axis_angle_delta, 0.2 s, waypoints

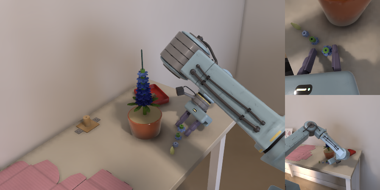R 523 -189 15, 33 70 -64, 91 -41 1, 44. Camera 64 521 665, 56 -64 -53, -77 -64 -4

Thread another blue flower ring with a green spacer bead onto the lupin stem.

position: 0.0 0.0 0.0; rotation: 0.09 -0.98 0.15 0.1; gripper: 2.6
